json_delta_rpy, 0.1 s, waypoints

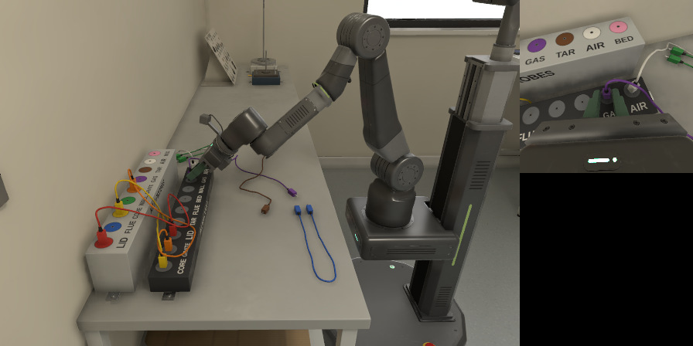R 672 91 63, 71 -13 -70, -18 -98 0, 22. Base. Camera 494 1053 567, -1 -89 -46, -100 1 0

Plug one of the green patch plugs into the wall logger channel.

{"arm": {"position": {"x": -14.6, "y": 1.0, "z": 17.1}, "rotation": {"roll": 0.1, "pitch": 0.1, "yaw": 0.0}}, "base": {"forward": -0.2, "left": 0.0, "turn_left": 0.0}}
